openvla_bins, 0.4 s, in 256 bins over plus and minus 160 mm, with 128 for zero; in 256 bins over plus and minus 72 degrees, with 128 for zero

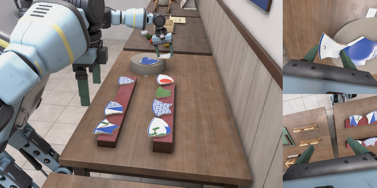R -129 -12 666, -2 87 49, 7 -49 87, 110. L 140 -231 1518, 21 86 47, -95 7 29, 70. Base. Camera 625, 2 -87 -49

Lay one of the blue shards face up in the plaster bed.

128 128 128 128 128 128 255 127 141 135 128 128 128 138 128 128 128
